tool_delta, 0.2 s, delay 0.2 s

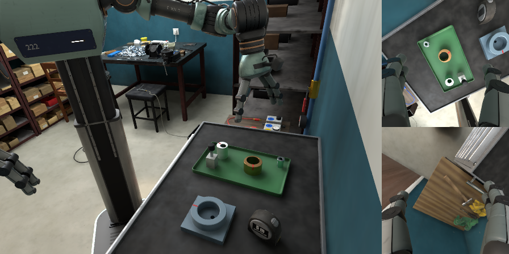R -374 279 296, 0 100 0, 97 0 23, 126, tips 0 -75 146, 12 74 147, -12 74 147. L 159 311 594, 12 98 -18, -82 -1 -57, 126, tips 0 75 145, 12 -74 147, -12 -74 147. Base. Camera 538, -4 51 86, 100 8 0

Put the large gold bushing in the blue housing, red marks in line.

R500500500500500500500 L495491563502489487500 B500500500
